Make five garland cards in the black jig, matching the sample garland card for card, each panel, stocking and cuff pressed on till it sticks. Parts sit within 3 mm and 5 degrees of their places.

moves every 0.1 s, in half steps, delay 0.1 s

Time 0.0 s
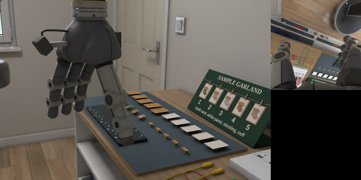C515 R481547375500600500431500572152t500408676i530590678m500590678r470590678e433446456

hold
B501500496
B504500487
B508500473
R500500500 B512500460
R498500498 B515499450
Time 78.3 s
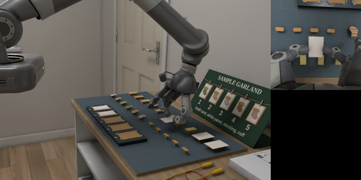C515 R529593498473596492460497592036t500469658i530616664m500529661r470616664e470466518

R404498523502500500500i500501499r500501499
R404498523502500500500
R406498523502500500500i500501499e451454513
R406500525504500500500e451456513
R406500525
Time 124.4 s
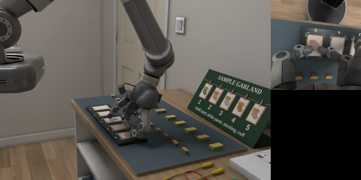C515 R498598477468595495455490589013t500479658i530613665m500516660r470615665e466453505

hold
hold
Ri500501500m500499499
Rt500501500i500501500m500499500
Rt500499500i500499500m500501500
Rt500497500i500499500m500502500
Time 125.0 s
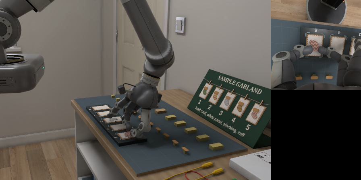C515 R498598477468595495455490589013t500479658i530614665m500516661r470615665e466453505

Rm500503500
Rt500499500i500505497m500504500r500504497
Ri500507495r500507495
Ri500507495r500508494
Ri500506495r500506495
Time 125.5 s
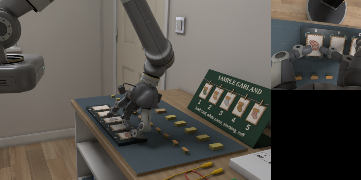C515 R498598477468595495455490589019t500477658i530618662m500520660r470620661e466453505

Ri500505496r500503497
hold
Rr500503498
Rr500504496
Rr500503497
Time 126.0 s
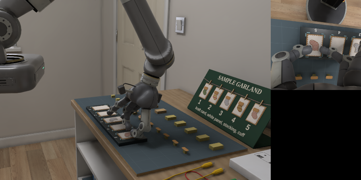C515 R498598477468595495455490589020t500477658i530624657m500520661r470623658e466453505

hold
hold
R500494500
R498488500500500498500
R492488505505500487500
R485494511510500477500
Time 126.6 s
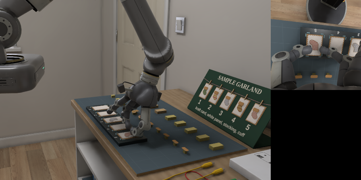C515 R497597477470595495455490589020t500477658i530624657m500520661r470625657e465452505

R481498514511500473500
R483502514512500475500
R489508509507500485500
R496512500
R500514500
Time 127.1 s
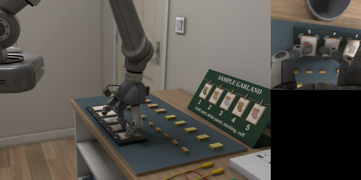C515 R494598480488599503454492588020t500477658i530624657m500520661r470625657e458443497

R500512500502500500500
hold
R498508502
hold
hold
Rt500499502
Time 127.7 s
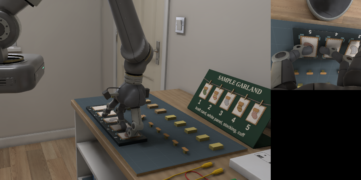C515 R494599480489599503454492588018t500479656i530624657m500520661r470625657e459443496

hold
Rt500499503
hold
Rt500496503m500502499
R498496502
R498480504t500495504m500501500
R501470526498500504500t500496502
R502470562495502507500t500500499
R505482590493502509500
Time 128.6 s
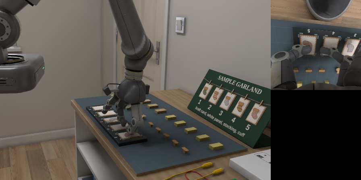C515 R494595482488599503454492588024t500475660i530624657m500522660r470625657e456441498

R506496604493502511500
R506500608491502511500e493524577
R505500610491502511500e491528577
R505500610493500511500e493532569
R504502608493500511500e496534563
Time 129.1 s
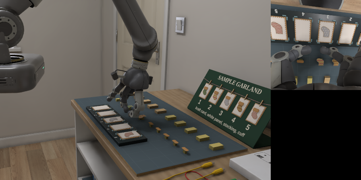C515 R495593513478597495456495590023t500475658i530624657m500522660r470625657e451447521

R504500608493502511500e498538559
R505500610493502511500e499542554
R504504608493502511500e503546552
R506508602495502511500e507550548
R503516572497500508500
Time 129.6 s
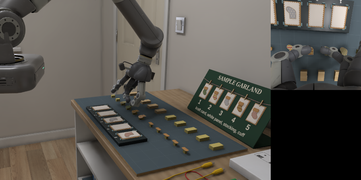C515 R496593543468594488458497591023t500475658i530624657m500522660r470625657e451459537

R501528536498500504500
R501524510
hold
R500500500
hold
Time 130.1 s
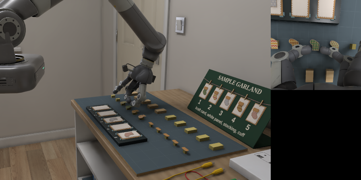C515 R496597551465593486458497591023t500475658i530624657m500522660r470625657e453464540

hold
R500504498
R498510498
R498510500
R500508500
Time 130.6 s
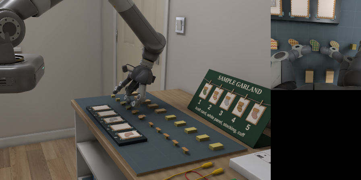C515 R496599551465593487458497591023t500475658i530624657m500522660r470625657e454465540

hold
R500502500
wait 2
Rt500502500m500498500
Rt500505500m500495500
Rm500495500
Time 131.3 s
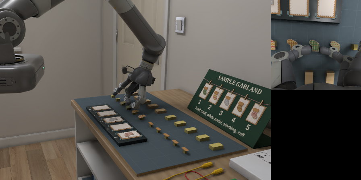C515 R496600551465593487458497591022t500476658i530624657m500521660r470625657e454465540

Rt500505500m500495500
Rt500504500m500496500
Rt500499499m500499499
R500500500t500501498i500495504m500496497r500495505
Ri500493506r500493506
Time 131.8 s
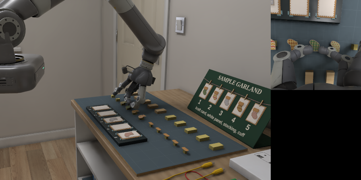C515 R496600551465593487458497591014t500480659i530624657m500517661r470625657e454465540

Rt500503498i500492506m500496498r500493506
Ri500492506m500496499r500492506
Ri500492506r500492506
Rt500503499i500493505r500493505
R500490500t500502499i500493504r500494504
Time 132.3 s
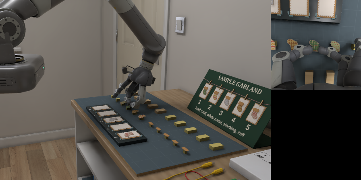C515 R496600551465593487458497591014t500479658i530613666m500516660r470614666e454465540

R500476498i500496502m500497498r500496502
R483466496502500500500i500500501r500498501
R461464492504500500500i500503499
R432472486506498497500i500503498m500497499r500502499e455444488
R408488481506498497500i500502498
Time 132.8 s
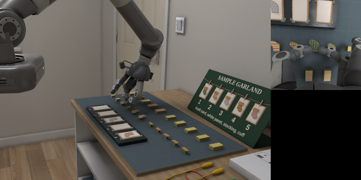C515 R492593550465593489458496591014t500479658i530610669m500516660r470610668e450458537

R399498478508496497500r500502498
R403502477508496497500i500502498r500502499
R430512483506498499500i500502499
R465524493
R490524499
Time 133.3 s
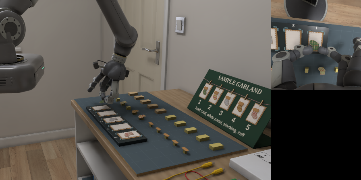C515 R468593545469595494456491589014t500479658i530612666m500516660r470613666e439445532

Rr500501499e501508508
hold
hold
R500506500
R498510502502498500500t500501500i500501499
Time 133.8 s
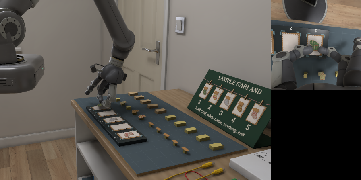C515 R467596544468595494456490589014t500479658i530613666m500516660r470614665e440447533

R498510502
R500508500
R500504498
hold
hold
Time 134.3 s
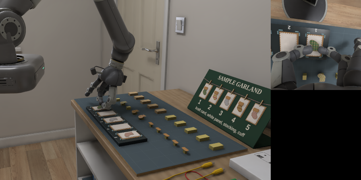C515 R466598545468595495455490589013t500479658i530614665m500516660r470614665e441447534

R500500500
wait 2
Rm500498499
Rt500501500m500499500
Rt500499500m500501500
Rt500497500m500502500
Rm500503500
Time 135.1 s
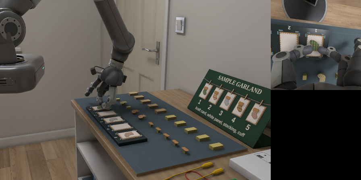C515 R466598545468595495455490589014t500479658i530614665m500516660r470614665e441447533

Rt500497500
hold
hold
Rt500499500
Rt500499500
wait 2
R500494500
R498490500500500498500
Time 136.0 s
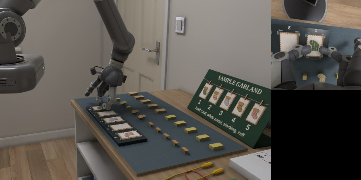C515 R466598545468595495455490589020t500475658i530614665m500519660r470614665e441447533

R492490505505500487500t500502500i500504497m500501500r500504497
R487492511510500479500i500507495r500507494
R481496514512500475500i500508494r500508494
R481502512512500475500i500506495r500506495
R489508507506500483500t500501500r500504497
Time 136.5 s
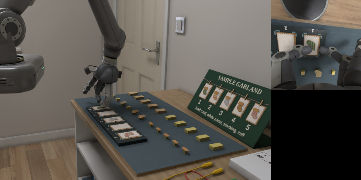C515 R464596547481598501454491588019t500477658i530621660m500519661r470620661e434441530

R498512502
R500514500i500503497r500503497
R500514500r500502498
hold
Ri500504496r500503497
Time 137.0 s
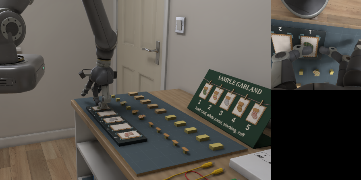C515 R463599548489599503453492588018t500479656i530622660m500520661r470623659e433440530

Rt500499502r500503497
hold
Rt500498503i500503498
hold
hold
Rt500498504
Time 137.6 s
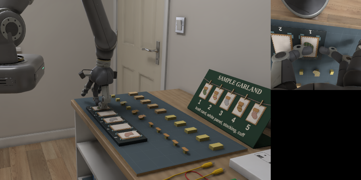C515 R463599548489599503453492588017t500479656i530624658m500520661r470622659e433440530

hold
hold
R498492502t500495504m500502500
R502480502e487488493
R527472491499500506500t500497501e498496498
R557472482493500511500t500500498
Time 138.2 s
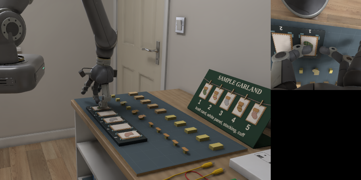C515 R463597548489599503453492588022t500476660i530624657m500521661r470622659e431439529

R584484478489500513500
R598496474486500517500
R600500472486500517500
R600502470487500515500e566562518
R596504471487500515500
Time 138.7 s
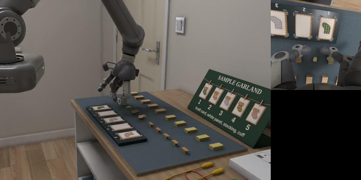C515 R485593542476597493454494588022t500476658i530624657m500521661r470622659e443447532

R584510478487500515500
R555522485493500509500
R522528494
R502518500
R500504500500500498500
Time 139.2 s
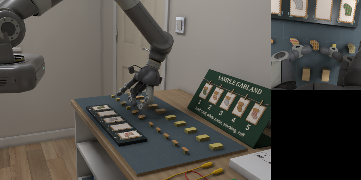C515 R503597536465593485454497589022t500476658i530624657m500521661r470622659e458463534

R500500500
R500500500500500500500
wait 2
R500506500500502500500
R498510500
R498510500500502500500
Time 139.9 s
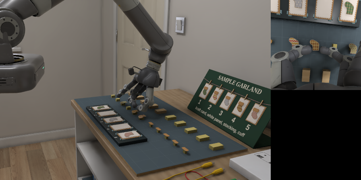C515 R503598536465593486455497589022t500476658i530624657m500521661r470622659e458464534

R500508500
hold
hold
hold
Rt500505500m500495500r500503498
Rm500494500
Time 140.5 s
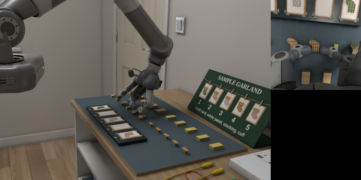C515 R503600536465593486455497589022t500476658i530624657m500521661r470622659e459465534

Rt500505500
Rt500504499m500496499
Rt500499499m500499499
Rt500500499i500498502m500496498r500498502
Rt500501498i500493506m500495497r500493506
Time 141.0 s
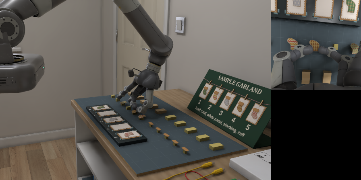C515 R503599536465593486455497589014t500480658i530624657m500517661r470624657e459465534

Rt500502499i500493506m500495498
Ri500492506r500492506
Ri500492506r500492506
Ri500492506r500492506
R500498500i500492505r500492505
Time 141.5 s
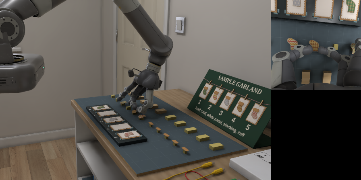C515 R503600536465593486455497589013t500479658i530614665m500516660r470614665e459465534

R500488500i500495503m500497499
R498476496t500502499i500498501r500496502
R495466486i500501499r500501500
R491464473502500500500i500503498r500503498e483468488
R482476443504500500500i500503498r500503498
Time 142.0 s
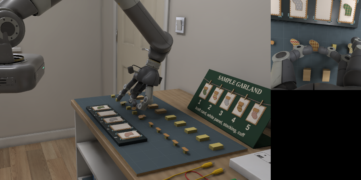C515 R502594534466593486455497589013t500479658i530608669m500516661r470609669e456459532

R474490420504502500500i500503498r500502498
R473498408504502500500i500503498r500503498
R471498408506500497500
R469498411506500497500i500502499e498470458
R471500410504502500500e500478460
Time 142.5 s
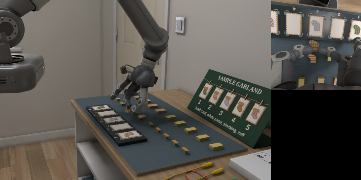C515 R496592514467594491456493589013t500479658i530612666m500516661r470613666e455451522

R474504416504502500500e506484457
R477510424504500500500e508488461
R485518451e514500479
R494524482500500500500e516510496
R500516498i500501499m500498499r500501499
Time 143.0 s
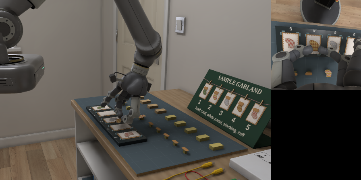C515 R489594494468595495456490589013t500479658i530613666m500516661r470613666e458447512

hold
hold
hold
R502506502
R502510502
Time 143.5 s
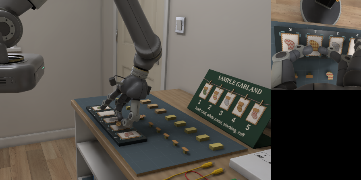C515 R489596493468594495456490589013t500479658i530614665m500516661r470614665e459448512

R502510500
R500508500
hold
R500502500
hold
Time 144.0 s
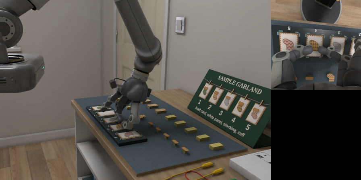C515 R490598493468594495456490589013t500479658i530614665m500516661r470614665e460450512

hold
hold
Rt500501500m500499500
Rt500500499m500499500
Rt500498500m500502500
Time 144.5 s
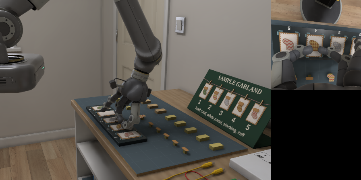C515 R490598493468594495456490589013t500479658i530614665m500516661r470614665e460450512

Rt500497500m500503500
Ri500501499m500505499r500501499
Rt500499500i500506496r500506496
Rm500502500
Rt500501500
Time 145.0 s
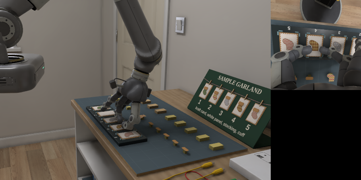C515 R490598493468594495456490589020t500477658i530620661m500520660r470619662e460450512

Ri500502498r500503498
Ri500503497r500503497
Rr500503497
Ri500503497r500502498
Ri500502498r500505496
hold
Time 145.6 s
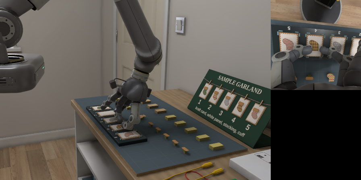C515 R490598493468594495456490589020t500478658i530623658m500521661r470620661e460450512

hold
R500494500r500501499
R498488502502502498500
R492488505505500487500
R485494510510500477500
